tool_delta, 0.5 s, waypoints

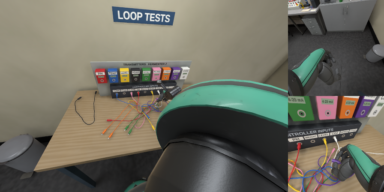R 137 491 549, -44 89 13, 46 10 88, 1, tips 18 35 106, 19 57 107, 7 45 63, -10 43 55, -22 42 51. L -566 384 -173, -13 89 44, 79 -18 59, 9, tips 17 -30 107, 18 -65 107, 7 -43 74, -10 -40 66, -21 -39 59. Base. Head -52 37. Camera 558, 4 64 77, 100 -6 0

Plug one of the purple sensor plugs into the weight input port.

R528505517482504541499t500508497i501492496m500500500r500500500l500500500 L500500500500500500501t500500500i500500500m500499499r500500500l501500499 E500500
